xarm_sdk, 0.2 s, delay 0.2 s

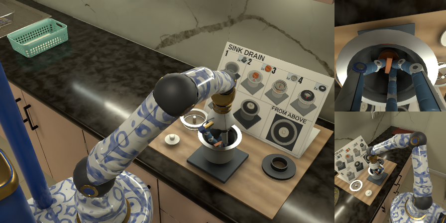R 507 -32 90, 0 -1 -100, 44 90 -1, 10, tips 0 -19 146, 11 5 144, -3 9 145. Base. Camera -161 -618 954, 47 61 -64, 78 -63 -3
arm.set_servo_cartesian([506.5, -31.7, 89.5, -179.7, 0.3, 153.8])
arm.set_gripper_position(63)
arm.move_thumb(0.0, -18.7, 145.8)
arm.move_index(10.6, 5.0, 144.4)
arm.move_middle(-2.9, 8.9, 145.1)
base.move(0.0, 0.0, 0.0)

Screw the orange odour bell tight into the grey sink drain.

arm.set_servo_cartesian([506.8, -37.0, 89.1, -179.8, 0.2, 103.7])
arm.set_gripper_position(0)
arm.move_thumb(0.0, -15.6, 144.7)
arm.move_index(9.4, 4.4, 143.8)
arm.move_middle(-4.1, 3.9, 145.2)
